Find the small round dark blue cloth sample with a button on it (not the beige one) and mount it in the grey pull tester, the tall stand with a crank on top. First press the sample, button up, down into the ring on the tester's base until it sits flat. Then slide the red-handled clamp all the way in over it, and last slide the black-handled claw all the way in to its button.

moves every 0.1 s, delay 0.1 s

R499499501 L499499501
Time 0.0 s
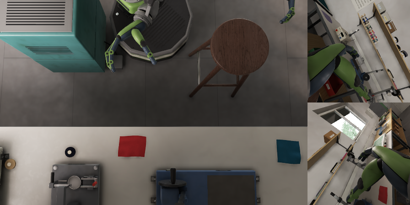C583 R481710307517503402402497483118t515472641i523610644m506610644e433661410 L614747375433493426426495567118t515527641i523390644m506390644e612683495

Ri499500500m500498500
Ri497500500m499475497
Ri495500500m498442479
Ri494500500m500432451
Ri495500500m502453449
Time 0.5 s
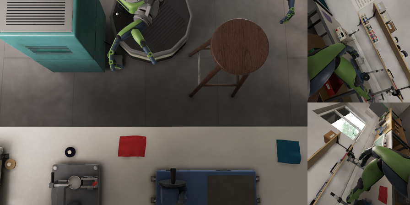C583 R481710307517503402402497483101t515472641i519610644m504566632e433661410 L614747375433493426426495567118t515527641i523390644m506390644e612683495

Rm502481461
hold
Rm500499492
Rt500501500i500499500
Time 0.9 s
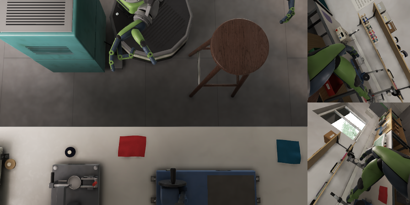C583 R481710307517503402402497483084t515472641i515610644m506534583e433661410 L614747375433493426426495567118t515527641i523390644m506390644e612683495

R493505497501500500500t500506502i500494500
R484513492503500500500t500511502i500488500
R471524484506501500500t500511504i500488500
R460534478509501501500t500512501i500488500
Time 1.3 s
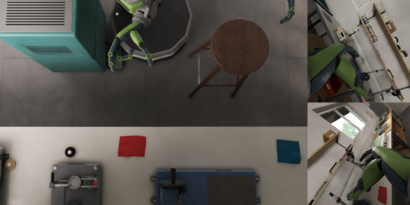C583 R479712305517505402402497483072t515481643i515601644m506534581e433661410 L614747375433493426426495567118t515527641i523390644m506390644e612683495

R453541473511501501500t500510500i500488500
R449545471512501501500t500506498i500488500
R447547470512501501500t500504499i500488500
R446547470512501501500t500505501i500488500
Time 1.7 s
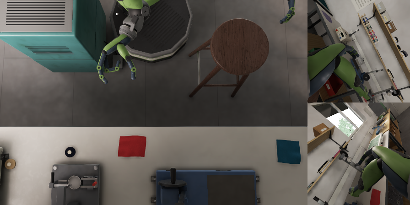C583 R465725297516515403401498483053t515491644i515586644m506534581e433661409 L614747375433493426426495567118t515527641i523390644m506390644e612683495

R445548470512501501500t500507499i500488500
R445548470512502501500t500508499i500490500
R445547469512502501500t500506500i500495500
R445547469513502501500t500509501i500497500
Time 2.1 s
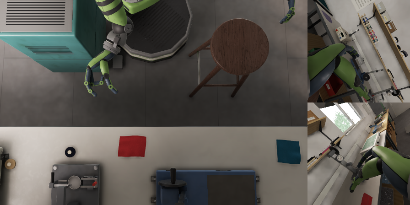C583 R449740287515527405401499484041t515497644i515572644m506534581e434661403 L614747375433493426426495567118t515527641i523390644m506390644e612683495

R445547469513501501500t500512502
R445548469513501501500t500501500i500498499
R446548469512501501500t499502500i500496499m500499497
R446547469512502501500t499502500i499500500m500499500
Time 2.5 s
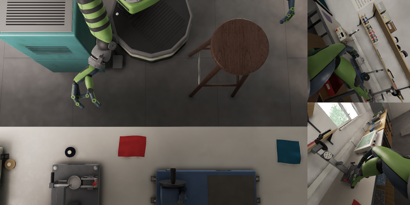C583 R433755277514540409401500485032t516504646i515570643m506534581e436663392 L614747375433493426426495567118t515527641i523390644m506390644e612683495

R446547469512502501500t499505501
R446547469512502501500t500505501i500502501
R446547468512501501500t499505500
R446548468512501501500t500502500i501497499m500499499
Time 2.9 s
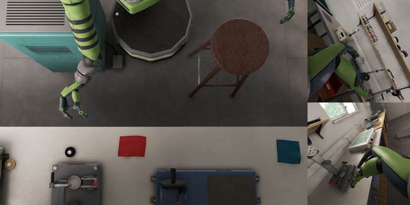C583 R417771267512551415401501487029t516508646i515570644m506534580e437668377 L614747375433493426426495567118t515527641i523390644m506390644e612683495

R448548467512501501500t499501500i500501500m500499500
R452550465512501501500t499502500i500501500
R460551463512502501500
R470552461511501501500
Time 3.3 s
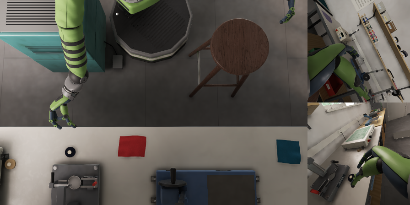C583 R401787257511562422401501487028t516509646i515570644m506534580e436678362 L614747375433493426426495567118t515527641i523390644m506390644e612683495

R480548463509501501500t499502500
R490541467507501501500
R497531474505501501500
R500524479
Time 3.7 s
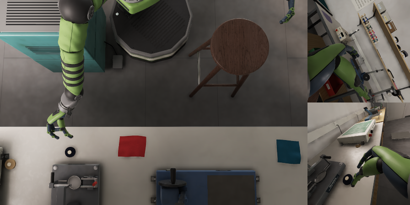C583 R394802246509569429401502489028t516510646i515570644m506535580e437691347 L614747375433493426426495567118t515527641i523390644m506390644e612683495

R502516486502500501500
hold
hold
hold
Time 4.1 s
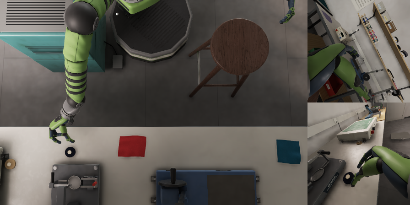C583 R395808241509571430401501489027t516510646i515570644m506535580e440697341 L614747375433493426426495567118t515527641i523390644m506390644e612683495

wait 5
R499498502
R499497502
hold
hold
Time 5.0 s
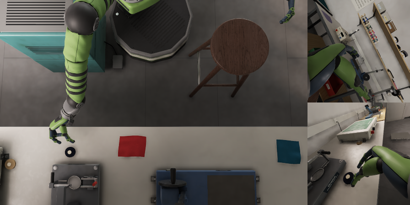C583 R395807241508571430401501489027t516510646i515570644m506535580e440697341 L614747375433493426426495567118t515527641i523390644m506390644e612683495

R500498502
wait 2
R500499500t499501500
R501503494t499505500i500495500e500506495
R503506487e502512491
R504510481t499505500i500495500
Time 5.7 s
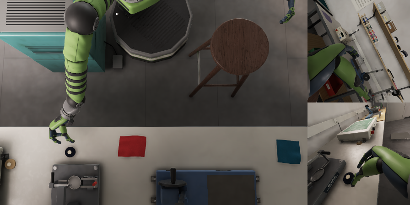C583 R395808240508571430401501489025t516511646i515568644m506535580e440698340 L614747375433493426426495567118t515527641i523390644m506390644e612683495

R504512478t499505500i500496500
R503512477t499505500 L500499501
R503512478t499501500i500499500
R503512482t499504500i500496499m501499499
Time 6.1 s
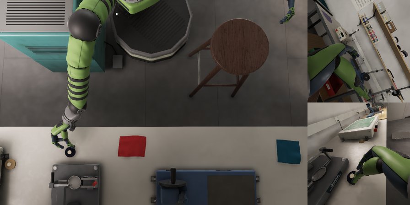C583 R396811234509571431401501489018t516516647i515563644m506535580e441703337 L614747375433493426426495567118t515527641i523390644m506390644e612683495

R502513488t499502500i500499500m501499501
R501512494i500498499m500499500
R500511498t499504500i500498499m500499497
R500508500t499501500i500500501m500499501
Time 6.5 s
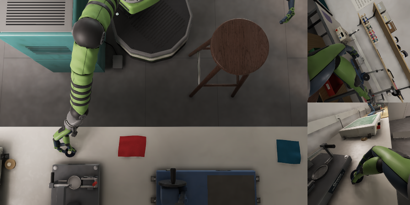C583 R397816229509571431401501489016t516517647i515561643m506535580e443709333 L614747375433493426426495567118t515527641i523390644m506390644e612683495

Rt499505500i500497500m500499499
Rt499508501i500494499m500499496
Rt499511501i500493498m500500496
R502504501501500499500t498511501i500492498m501500496
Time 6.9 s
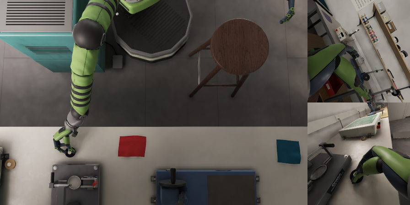C583 R396816229508571430401500489013t517519647i516559643m506535579e443710332 L614747375433493426426495567118t515527641i523390644m506390644e612683495

Rt498510500m501500496
Ri500495499
Rt498509500i500495499m500500496
Ri500494499m500500496
